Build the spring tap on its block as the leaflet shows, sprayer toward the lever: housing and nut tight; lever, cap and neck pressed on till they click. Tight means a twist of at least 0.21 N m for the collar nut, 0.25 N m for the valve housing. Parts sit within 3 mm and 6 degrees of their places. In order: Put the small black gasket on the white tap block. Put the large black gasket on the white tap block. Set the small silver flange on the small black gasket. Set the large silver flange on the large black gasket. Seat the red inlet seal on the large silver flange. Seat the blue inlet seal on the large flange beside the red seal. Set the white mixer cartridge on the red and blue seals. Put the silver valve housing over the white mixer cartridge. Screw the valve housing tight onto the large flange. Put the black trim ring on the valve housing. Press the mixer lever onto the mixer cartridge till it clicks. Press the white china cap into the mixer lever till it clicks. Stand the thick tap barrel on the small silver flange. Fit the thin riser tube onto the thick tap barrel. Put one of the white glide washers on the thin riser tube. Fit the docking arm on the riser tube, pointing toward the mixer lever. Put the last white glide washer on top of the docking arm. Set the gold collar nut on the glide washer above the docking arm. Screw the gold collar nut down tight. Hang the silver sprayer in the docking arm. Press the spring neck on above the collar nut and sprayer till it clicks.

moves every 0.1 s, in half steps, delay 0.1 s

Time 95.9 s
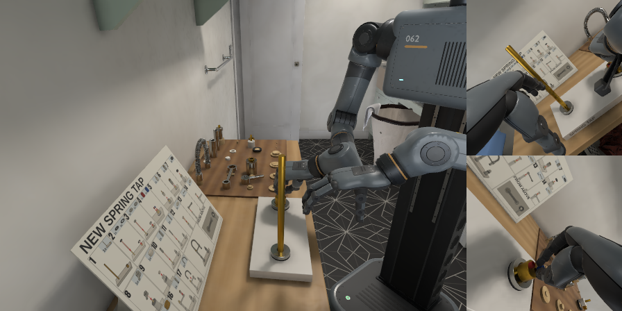C525 R533621436477588541407468517000t516536623i524555625m506544565r487542559e598589498 L551597376475597506594526479096t517513622i529394623m506393625r482393621e673568349

R502498500500500502500m500500502r500500501
Ri500496498r500499502
Rm500500502
R498502500501500496500
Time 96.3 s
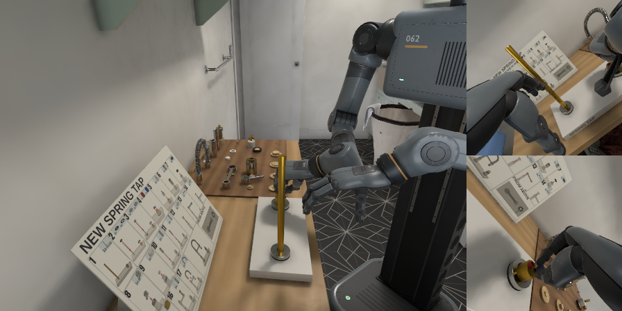C525 R533621436476588541407467517000t517536623i524555625m506544567r487541560e598589498 L552597376475597506594526479096t517513622i529394623m506393625r482393621e673568349

R500506498502500491500
R500504498501500494500
hold
hold
